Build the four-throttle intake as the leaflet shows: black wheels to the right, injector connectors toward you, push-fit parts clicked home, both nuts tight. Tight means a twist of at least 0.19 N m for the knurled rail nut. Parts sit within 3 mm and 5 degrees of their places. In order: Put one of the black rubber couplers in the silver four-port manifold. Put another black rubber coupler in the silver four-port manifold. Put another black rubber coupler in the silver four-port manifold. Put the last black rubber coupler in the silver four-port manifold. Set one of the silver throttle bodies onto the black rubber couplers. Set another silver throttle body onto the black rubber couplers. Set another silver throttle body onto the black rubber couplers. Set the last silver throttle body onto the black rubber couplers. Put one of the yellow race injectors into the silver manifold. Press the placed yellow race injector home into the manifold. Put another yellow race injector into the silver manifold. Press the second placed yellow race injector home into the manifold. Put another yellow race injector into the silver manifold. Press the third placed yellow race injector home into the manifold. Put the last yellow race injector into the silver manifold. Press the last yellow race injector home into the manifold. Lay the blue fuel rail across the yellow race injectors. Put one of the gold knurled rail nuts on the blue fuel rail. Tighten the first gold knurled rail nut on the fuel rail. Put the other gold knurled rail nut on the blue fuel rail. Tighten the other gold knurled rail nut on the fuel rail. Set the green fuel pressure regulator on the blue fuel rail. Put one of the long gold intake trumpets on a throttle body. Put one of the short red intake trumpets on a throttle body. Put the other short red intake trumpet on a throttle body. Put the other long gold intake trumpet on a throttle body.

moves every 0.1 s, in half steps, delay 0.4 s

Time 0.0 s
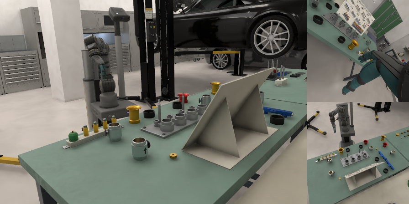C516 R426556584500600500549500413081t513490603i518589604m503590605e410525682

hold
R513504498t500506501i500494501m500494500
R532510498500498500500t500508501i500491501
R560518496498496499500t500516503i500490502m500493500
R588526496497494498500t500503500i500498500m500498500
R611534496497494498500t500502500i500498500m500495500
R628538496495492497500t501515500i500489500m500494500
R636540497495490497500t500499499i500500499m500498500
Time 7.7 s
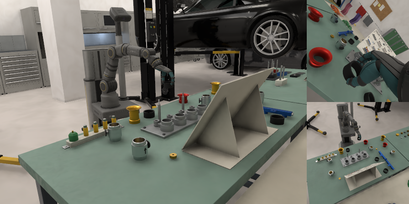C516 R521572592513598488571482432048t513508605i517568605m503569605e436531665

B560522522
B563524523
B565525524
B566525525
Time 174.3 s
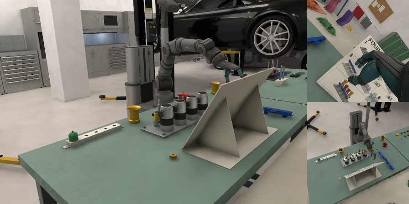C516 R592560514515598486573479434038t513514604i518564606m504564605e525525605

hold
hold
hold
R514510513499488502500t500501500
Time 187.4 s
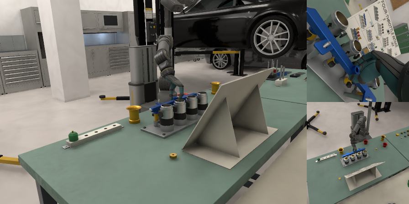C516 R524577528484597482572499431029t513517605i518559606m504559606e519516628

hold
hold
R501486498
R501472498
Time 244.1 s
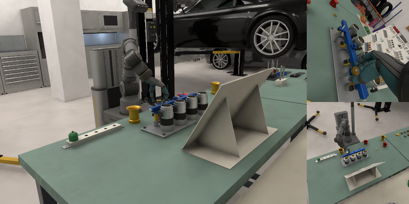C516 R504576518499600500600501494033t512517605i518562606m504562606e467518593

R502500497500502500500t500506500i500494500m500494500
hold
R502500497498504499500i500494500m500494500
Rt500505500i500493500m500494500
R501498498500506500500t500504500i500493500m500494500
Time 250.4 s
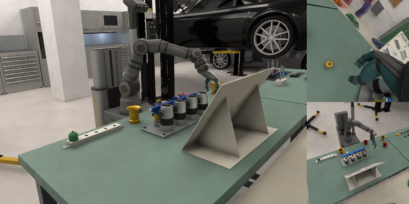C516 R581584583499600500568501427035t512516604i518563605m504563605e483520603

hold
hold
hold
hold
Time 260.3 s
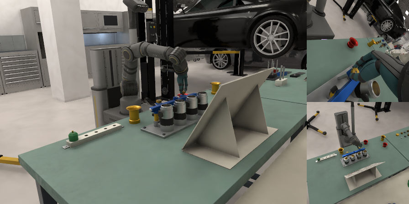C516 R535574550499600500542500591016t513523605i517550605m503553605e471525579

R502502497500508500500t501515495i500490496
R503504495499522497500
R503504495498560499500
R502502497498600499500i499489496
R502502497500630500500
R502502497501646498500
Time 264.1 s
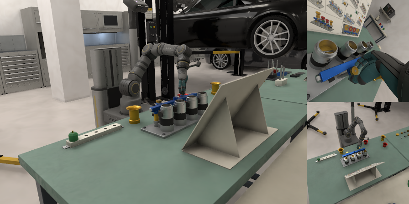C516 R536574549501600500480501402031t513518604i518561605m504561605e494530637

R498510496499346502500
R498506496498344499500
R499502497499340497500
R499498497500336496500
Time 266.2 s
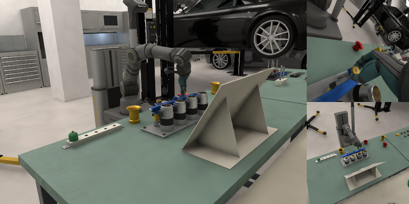C516 R535575549500600500522500598018t513523604i517554605m504554605e477527578

R500498500501656498500
R500498500501662498500
R500498500501664498500
R500498500499666497500
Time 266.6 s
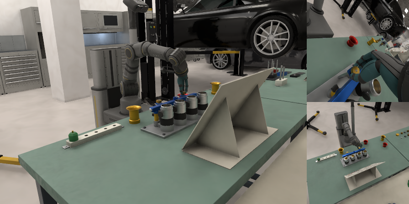C516 R535575550500600499553501585018t512523604i518553605m503553605e474524582

R501498498499664497500t504513496i499493498
R501496498499658497500
R501496498498654496500e515512604
R503496499498652496500
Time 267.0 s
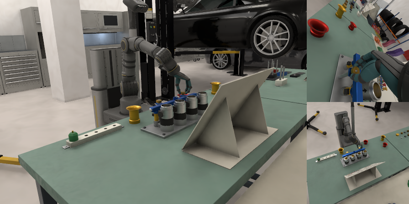C516 R536576550499600500599501515018t511523604i518553604m503553605e466516602

R503496499497654498500e583530588
R504496498497658498500
R502496497496662500500t503511497i500490497m500493497e646560560
R500498496497664501500
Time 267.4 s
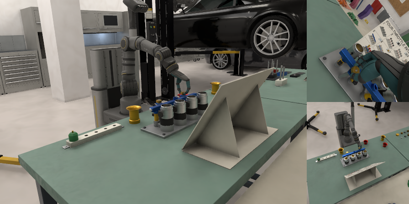C516 R536575550499600502576502435018t512524604i518555605m503554605e464516621

R500500496499664502500
R500504496499664502500
R500504496501664503500
R499504497501664503500
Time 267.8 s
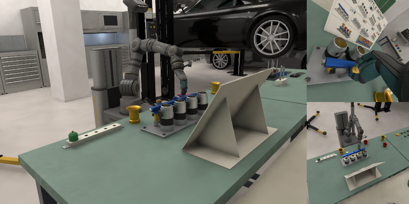C516 R536575549501600501501501400018t513524604i518555605m503554605e478521634

R499504497502658501500t502510498i499493498m501496499
R499504497502618501500t501504499i500497499m500499499
Rt500499500i500501500m500501500
R499502497503524502500m500501500
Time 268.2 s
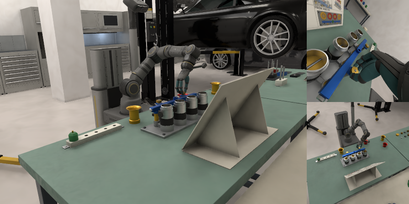C516 R536575549501600500423501436017t513524604i518554605m503553605e503534631

R499502497502494501500t501498500i500502500m500502500
R500500500502448501500t501498500i500503500m500502500
R500498500500400500500t501496500i500505500m500506500
R502496501500364500500t500496500m500506500
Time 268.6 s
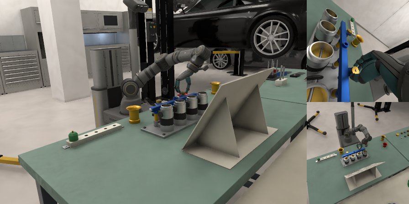C516 R536575549501600499400500491020t512522604i519555605m503554605e515544616

R502496501500346500500t500497500e388418604
R501498503499340502500
R501500503499336502500i499501500
R501502503497336501500
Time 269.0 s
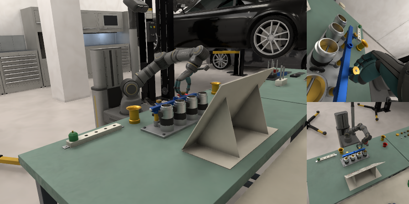C516 R536575549501600500408501462026t513520604i518559605m503558605e513542620

R499506502499336502500
R499510502499342502500e349438449
R498512499499346502500e380456432
R500512500499350502500e413470423
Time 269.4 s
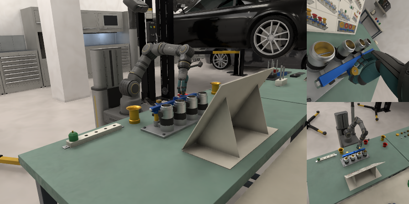C516 R536574549501600500469501405031t513517604i518561605m503561605e495529635

R499508497498352499500e445480417
R498504496498350499500
R498500496499346497500
R499498497499340497500
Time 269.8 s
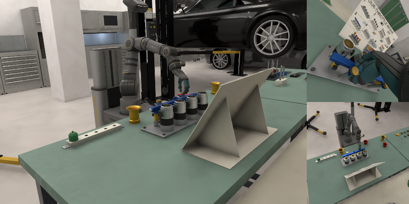C516 R536574550500600501552501415031t513517604i517561605m503561605e470518629

R500496496500336496500
R500496496500336496500
R498494496502336497500
R498494496504342498500t500504500i500496500m501495500
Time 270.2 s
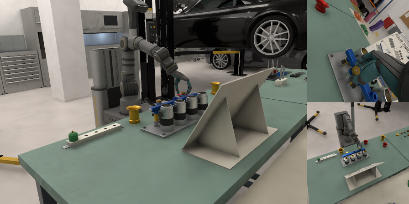C516 R535576550498600500598502479031t513517604i517561605m503561605e463515616

R498496496503352499500
R498496496503380499500i500496500
R497496498503420499500t500503500i500496500m500495500
R497496498502456501500t500503500i500496500m500496500
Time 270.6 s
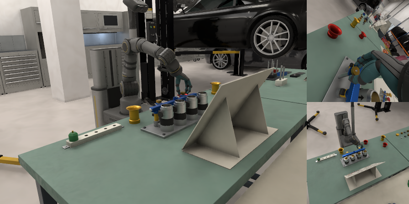C516 R536576550499600499578501563031t513517604i517561605m503561605e469518595

Ri500496500m500496500
Rt500498500i500495500m499500500
R498498499500498500500t500503499i500497499m500498499
Rt500509498i500495498m500497498
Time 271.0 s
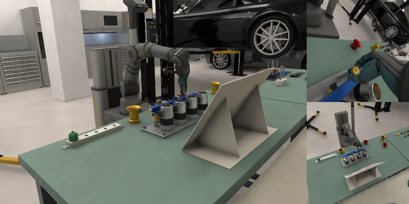C516 R535576549501600500527500596022t513521604i517556605m504555605e477526581

Rt501512497i500493497m500496498
Rt500508498i500495498m500497499
R500498500500526500500t500508498i500494498m500496499
R500498500500574500500
R502498501500618500500
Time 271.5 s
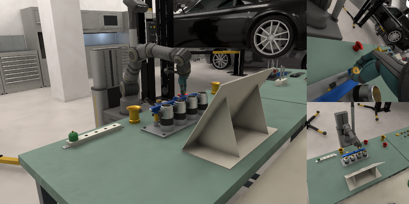C516 R535575549500600500522500598018t513523604i518553605m503554605e479527579

R502498501500646500500t501508498i499495499
R502498501501658498500
R500498500501662498500t501510498i499494499m500495499
R501498498499664497500t501512497i499493498
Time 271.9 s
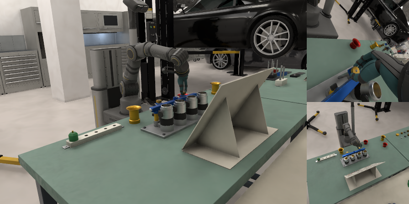C516 R535575549500600500541500591018t513524604i518553605m503554605e477525581

R501498498499664497500t502513496m501495498
R499496497499660497500t502515496i500491497m501493497e473498621
R501496498499656497500t502514496e499506613
R501496498499652497500
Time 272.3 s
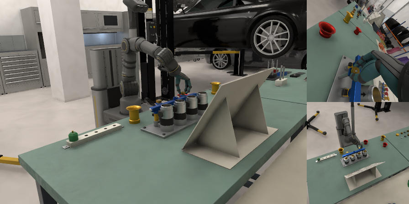C516 R536575550499600500596501530018t513523604i518552605m503554605e468517599

R502496497497652498500e561522594
R502496497496652500500
R502496497497656501500e627550572
R500496496497660501500
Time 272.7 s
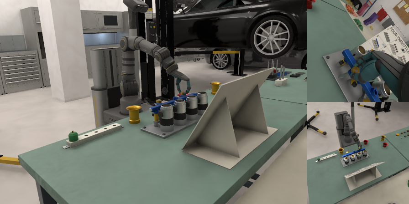C516 R536575550499600502584501446017t513525604i518553605m504555606e463515618

R499498495498664503500
R498500496500666504500
R498502496501666503500
R497502498502664501500e634584414
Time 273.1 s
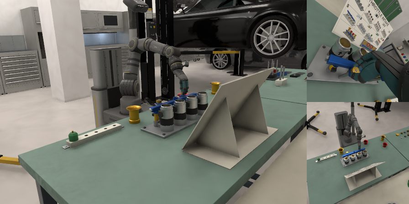C516 R536575549501600501517501401017t513525604i519553605m504555606e474519632

R497502498502662501500
R497502498502646501500t500508498i499494498m500494498
R496502500501602503500t500502500i500499500m500499500
R497502501502552501500t500499500i500501500m500501500
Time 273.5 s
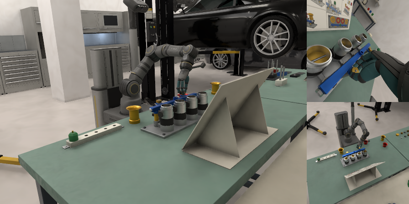C516 R536575549501600500442501419016t514525604i519553605m504555606e500532633

R497500501502512501500t500499500i500502500m500502500
R500500500502480501500t500498500i500502500m500502500
R500500500500432500500t500498500i500503500m500503500e468466558
R500498500500390500500t500495500i500507500m500505500
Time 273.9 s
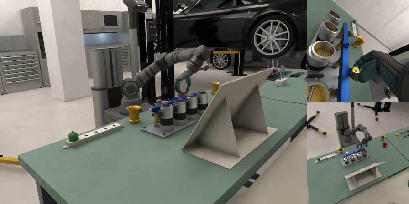C516 R536575548500600499401500488018t513524604i519553605m503555606e515543617

R499498502500358500500i499506500
R499498502499342502500t499497500i499504500
R500498500499336502500t499498500
R502500501499336502500
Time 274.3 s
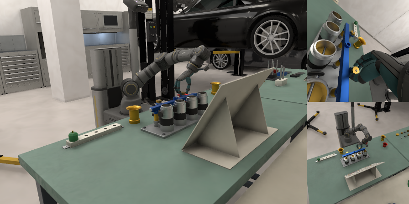C516 R536575549500600500404500474023t514522604i519556605m503558606e514543617

R501504503499336502500
R501508503499338502500
R499512502499342502500
R498512499499348502500
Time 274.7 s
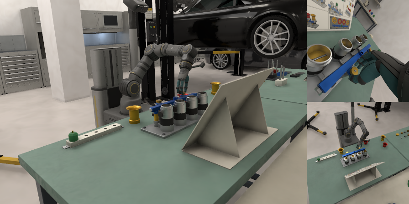C516 R536574549501600500454501411031t513518604i518561605m503561606e498531633

R497510498499350502500
R498508496498352499500
R498504496498348499500
R499500497499344497500
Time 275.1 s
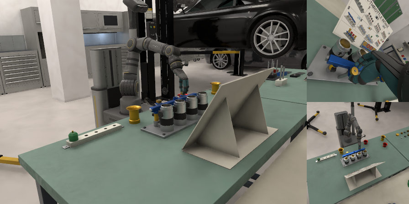C516 R536574550501600501530500404031t513518604i518561605m503562606e472518630

R500496496500340496500
R499496497500336496500
R499496497502336497500
R498496496502336497500t500501500i500498500m500497499e553544362
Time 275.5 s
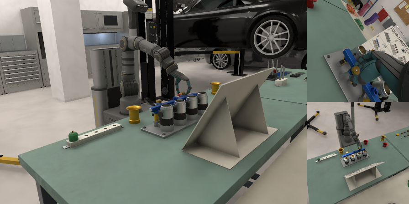C516 R535576550498600500594502465031t513518604i518561605m503562606e462515618

R498496496504344498500t500505500i500495500m500494499
R496496495503358499500
R496494495503392499500i500495500m500495500
R496496495502432501500t500499500i500495500m500496500
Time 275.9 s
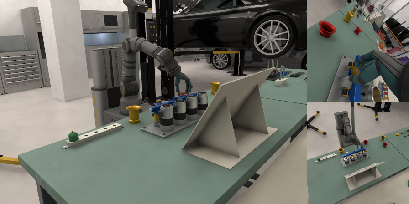C516 R536576550499600499587501550031t513518604i518561605m503561606e468517599

R497496498502466501500i500495500m500496500
Ri500499500m500495500
Rt500504500i500497499m500499500
Rt501510498i499494498m500498499
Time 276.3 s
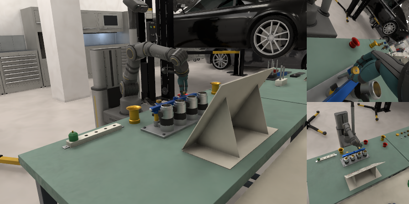C516 R535576549500600500532500595022t513521604i518556605m503555605e476525582

Rt501515497i499490497m500497498
R498498499500500500500t501512497i499491497
R498498499500502500500t501508498i500493498
R500498500500540500500
R500498500500588500500
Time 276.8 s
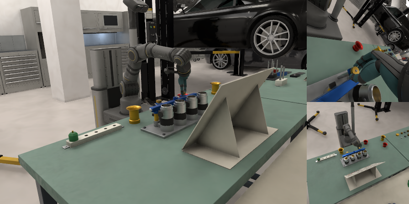C516 R535575549500600500522500598019t513522604i518554605m503553605e478527579

R499498502500630500500t501509498
R499496502501652498500t501510497i499492497
R500496500501660498500t502512497i499491497
R500498500499664497500t503513496m501496498
R501498498499664497500
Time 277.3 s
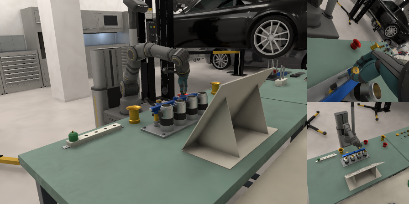C516 R535575549500600500538500592018t512523604i518554605m503553605e476525582

R501496498499664497500
R501496498499660497500
R501496498499656497500e504508609
R501494498498652496500
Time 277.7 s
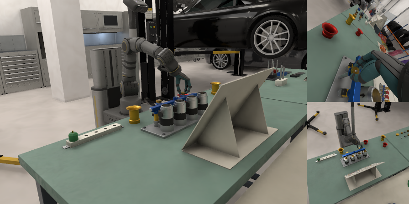C516 R536576550499600500594501534018t511523604i518553605m503553605e467516600

R503496499497650498500
R502496497496652500500e594532576
R502496497496656500500
R499498495496660500500t501509498i499489496m500492497e651562547
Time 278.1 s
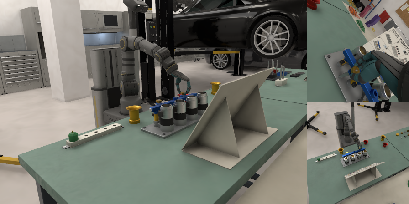C516 R536576550499600502587502450018t512524604i518554605m504554605e463515619

R499500495497664501500
R496502495499666502500
R497508498501666503500t500508498i500491498
R498512499502664504500t500508498m500496499e633586411
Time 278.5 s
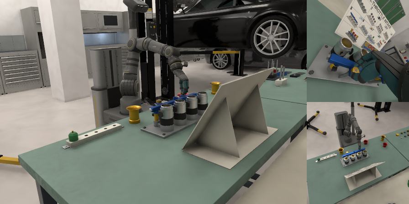C516 R536575550500600502523502403017t514526603i518554605m504556605e475519631

R498512499503664502500t500509497i500493498e608580383
R498514499503640502500t500508497i499495498m500497499
R500514500503592502500t499501499i499501499m500502500
R500512500502544501500t499493501i500509501m500507501
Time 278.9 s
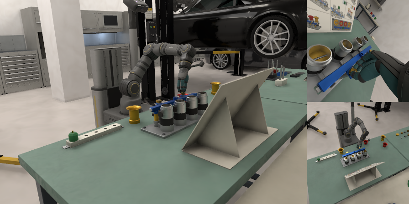C516 R536574549502600500439501421011t514528603i517550604m504552604e500531632

R502512501502508501500t499490501i500512501m500509501
R502512501502472501500t499489502i500512501m500509501
R503510502502422501500t499487502m500504500
R505510503502380501500t499486502i500502500
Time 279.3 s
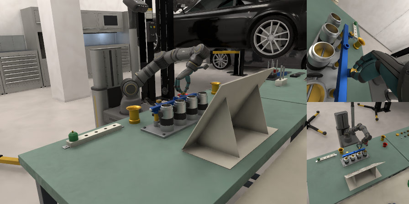C516 R535574548501600499401501486011t513527603i518549604m503552604e514542616

R505510503501352503500t499485503e400426604
R505508503498340503500t498485502
R501500503499336502500t500499500i500499500
R501500503499334502500t500504499
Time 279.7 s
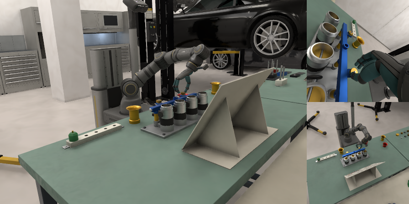C516 R535574548501600500402501479023t514526602i518562605m503561605e513541618

R501506503499334502500t500506499
R501510503499338502500t500504500e349442465
R501514503499344502500e378460452
R500512500499350502500e409472442
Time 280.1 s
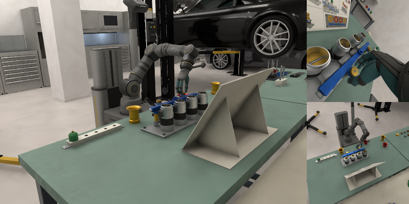C516 R536574549501600500448501414038t512511605i518562605m503561605e496529632

R498508499497354501500
R498504496498356499500
R498502496498352499500
R500498496499346497500
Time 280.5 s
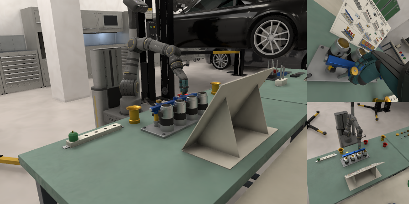C516 R536574550500600501534501406032t512517604i518561605m503561605e470518629

R500496496500340496500
R500496496500336496500
R498496496502336497500
R498496496502336497500t500502500i500499500m500498500
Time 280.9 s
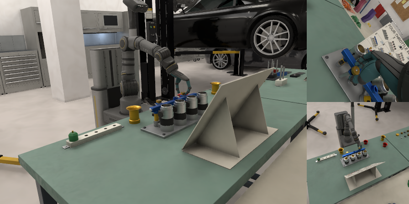C516 R535576550498600501591502458032t513517604i518561605m503561605e462515618

R498496496504346498500t500505500i500496500m500496500
R498496496503360499500
R498496496503396499500t500505500i500496500m500496500
R497496498502436501500t500504500i500496500m500496500
